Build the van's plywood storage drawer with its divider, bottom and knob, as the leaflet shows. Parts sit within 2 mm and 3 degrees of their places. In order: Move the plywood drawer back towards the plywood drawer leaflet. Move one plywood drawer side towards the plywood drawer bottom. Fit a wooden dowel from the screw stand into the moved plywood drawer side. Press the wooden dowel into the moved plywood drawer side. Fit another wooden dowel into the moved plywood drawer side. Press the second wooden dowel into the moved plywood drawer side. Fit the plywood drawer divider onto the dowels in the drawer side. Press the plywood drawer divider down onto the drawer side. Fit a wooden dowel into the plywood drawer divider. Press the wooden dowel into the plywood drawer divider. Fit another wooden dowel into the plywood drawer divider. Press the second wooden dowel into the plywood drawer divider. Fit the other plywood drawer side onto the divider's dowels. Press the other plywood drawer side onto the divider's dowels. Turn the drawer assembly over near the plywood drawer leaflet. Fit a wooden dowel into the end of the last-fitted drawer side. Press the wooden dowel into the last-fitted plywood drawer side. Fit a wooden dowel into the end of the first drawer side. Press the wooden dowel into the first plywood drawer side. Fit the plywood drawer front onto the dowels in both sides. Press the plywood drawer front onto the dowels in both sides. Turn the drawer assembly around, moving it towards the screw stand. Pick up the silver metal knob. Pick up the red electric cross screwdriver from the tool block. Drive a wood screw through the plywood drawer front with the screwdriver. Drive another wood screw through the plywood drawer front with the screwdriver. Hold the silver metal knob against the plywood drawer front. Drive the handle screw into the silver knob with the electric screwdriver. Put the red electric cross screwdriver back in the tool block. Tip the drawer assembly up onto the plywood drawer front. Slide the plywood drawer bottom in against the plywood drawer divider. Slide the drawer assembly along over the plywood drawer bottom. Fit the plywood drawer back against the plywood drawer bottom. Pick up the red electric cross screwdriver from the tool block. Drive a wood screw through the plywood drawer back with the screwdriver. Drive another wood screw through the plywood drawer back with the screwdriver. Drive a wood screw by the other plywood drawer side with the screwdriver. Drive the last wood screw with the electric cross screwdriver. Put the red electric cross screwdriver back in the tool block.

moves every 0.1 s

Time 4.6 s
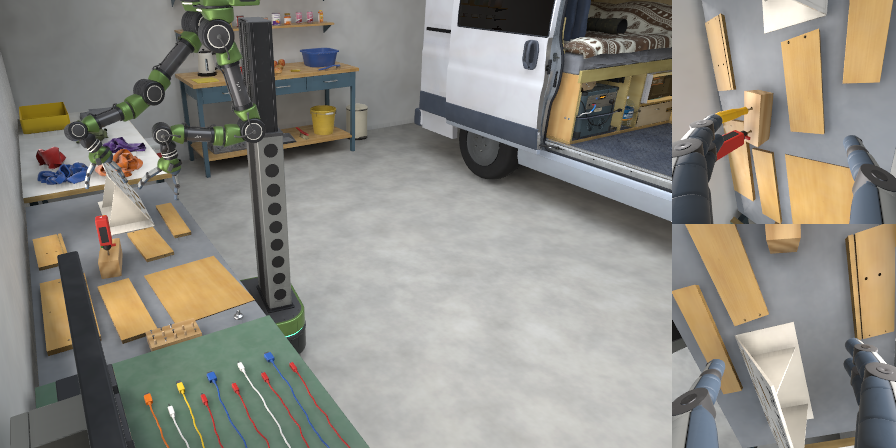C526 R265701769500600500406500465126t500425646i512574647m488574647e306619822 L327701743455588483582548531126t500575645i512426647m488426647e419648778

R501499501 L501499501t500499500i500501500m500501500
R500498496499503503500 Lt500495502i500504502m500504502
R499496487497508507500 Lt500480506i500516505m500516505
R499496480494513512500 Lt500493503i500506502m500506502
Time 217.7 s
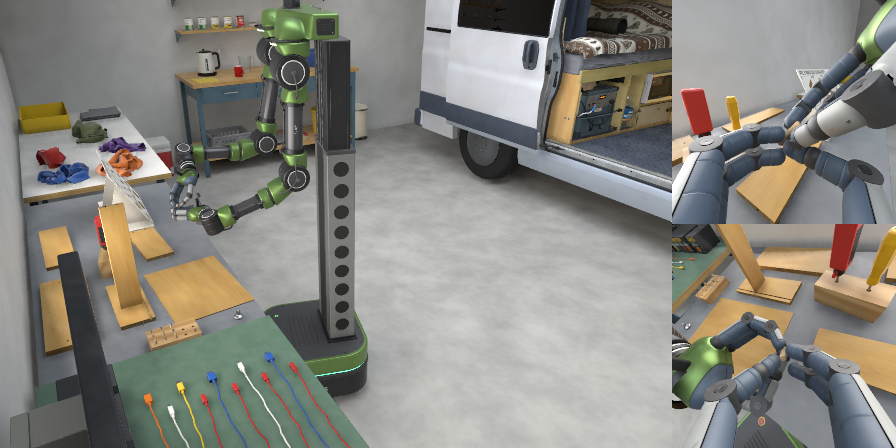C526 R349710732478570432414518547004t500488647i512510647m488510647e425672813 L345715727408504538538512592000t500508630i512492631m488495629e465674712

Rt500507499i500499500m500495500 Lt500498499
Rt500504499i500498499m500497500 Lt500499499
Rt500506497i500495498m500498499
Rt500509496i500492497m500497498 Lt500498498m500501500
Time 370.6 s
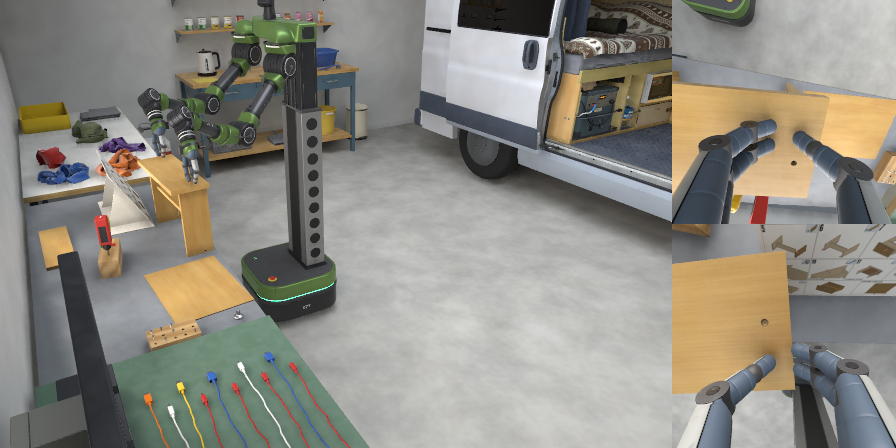C526 R312684814501600495444504582017t500482646i512516647m488517647e345651900 L366684734499600497556498417017t500518646i512484646m488484646e400664813

hold
R498528498
hold
Lm500494502
Li500492504
Rt500484504 Lt500497500
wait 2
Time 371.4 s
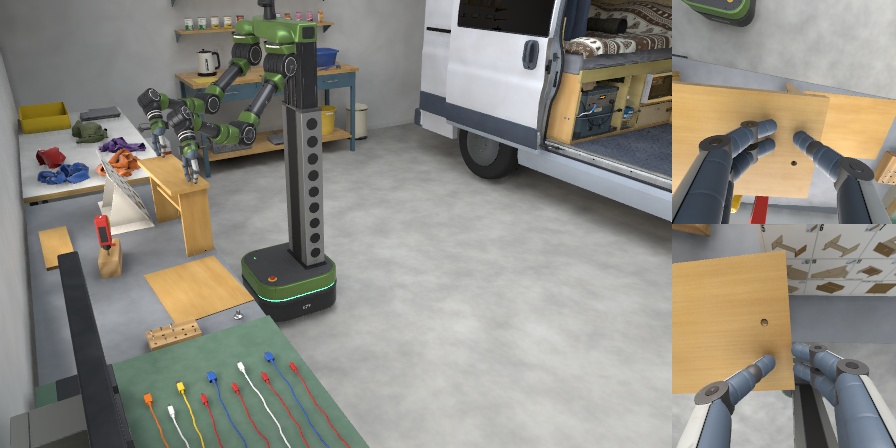C526 R312684814501600495444504582017t500482646i512516647m488517647e345650900 L366684734499600498556498417018t500519646i512484646m488484646e400664813

R499518498 L498517499i500491504
R499508498 L498508499m500493502
R499497498 L498497499
R499487498t500486504 L498486500
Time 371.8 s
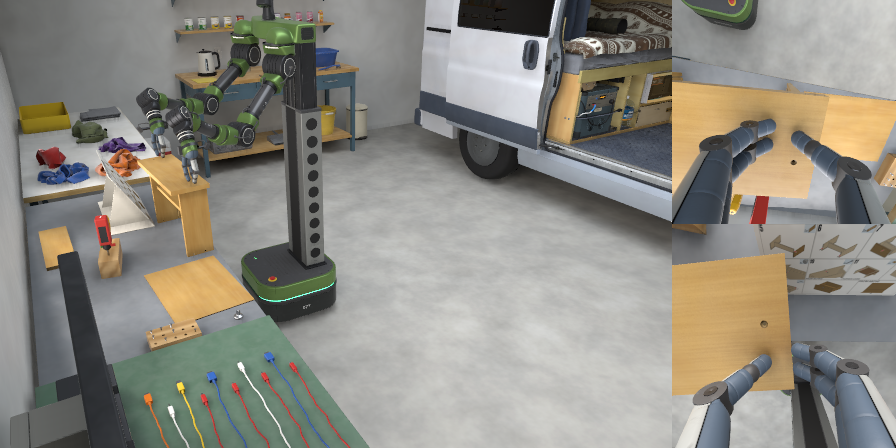C526 R311684813501600498444502583022t500478647i512516647m488517647e345650899 L365684733500600500556500417017t500517646i512483647m488481647e400664812

R501480500 L499479501t500501500m500496501
R502476503t500502499 L502475503i500499500m500503499
R503481505t500511497 L504480505t500502500i500505498m500505499
R502489504t500513496 L503489504i500507497m500505499
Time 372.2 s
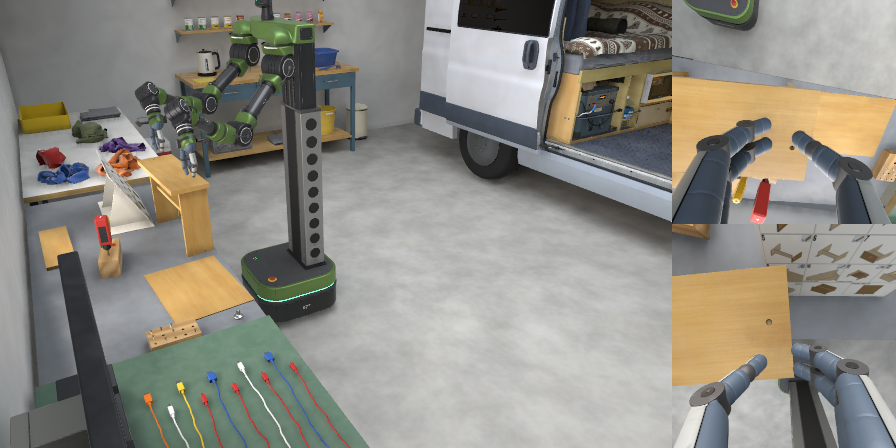C526 R311677813500600499444500583024t500475648i512516647m488517647e345648898 L365676733500600500556500417021t500518646i512479649m488481647e399662811

L501497502m500503499
hold
hold
hold
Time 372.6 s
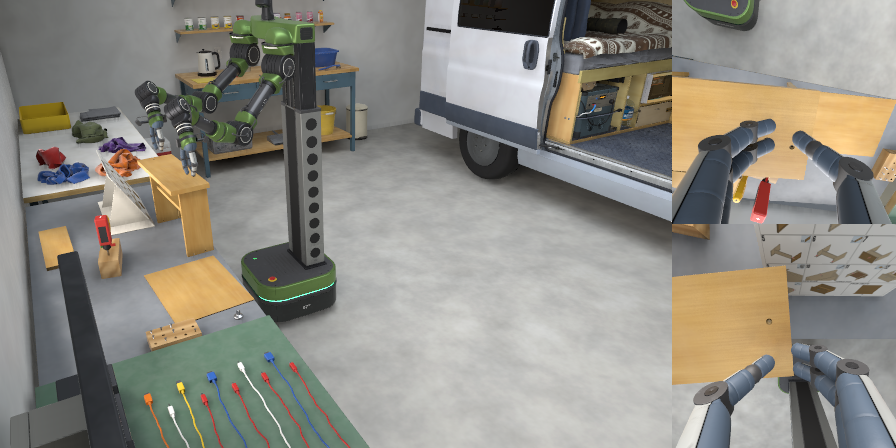C526 R311676812500600500444500583018t500481646i512516647m488517647e345647898 L365676733500600500556500417018t500518646i512483647m488483647e399661811

R501500503t500501500
R502501504 L501500503
hold
hold
